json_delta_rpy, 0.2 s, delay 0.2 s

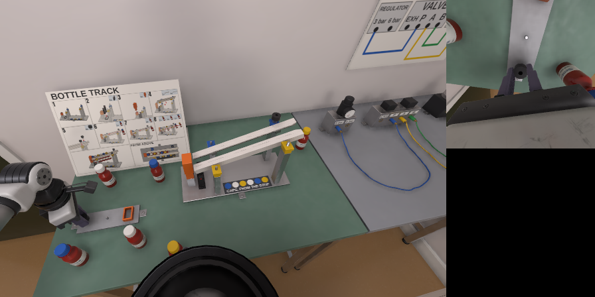R 567 345 39, 1 0 -100, -93 -37 -1, 25. Base. Camera 247 -16 626, 64 -14 -75, -21 -98 0

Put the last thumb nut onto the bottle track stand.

{"arm": {"position": {"x": 1.5, "y": -44.2, "z": 16.4}, "rotation": {"roll": 0.3, "pitch": -0.2, "yaw": 7.5}, "grip": 0.13}}
